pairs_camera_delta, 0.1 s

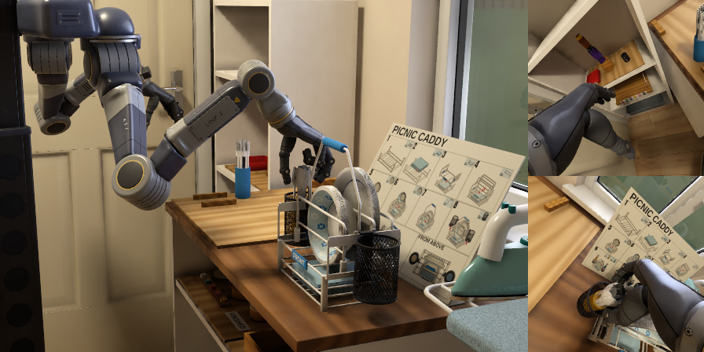R 82 2 1523, -2 97 24, 94 -7 34, 55, tips 15 12 124, 24 82 126, 7 81 125, -10 41 63, -22 39 56. L -297 -144 2148, -1 97 23, -83 12 -54, 96, tips 15 12 123, 21 -106 124, 4 -106 125, -13 -107 122, -28 -104 102. Base. Camera 530, 0 -97 -23

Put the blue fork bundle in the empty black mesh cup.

R: position x=+0 y=+0 z=+0 grip=+1 thumb thumb_x=+0 thumb_y=+0 thumb_z=+0 index index_x=+0 index_y=+0 index_z=+0 middle middle_x=+0 middle_y=+0 middle_z=+0 ring ring_x=+0 ring_y=+0 ring_z=+3 little little_x=+0 little_y=+0 little_z=+3 | L: position x=+0 y=+0 z=+0 rotation rx=+0.0 ry=+0.0 rz=+0.0
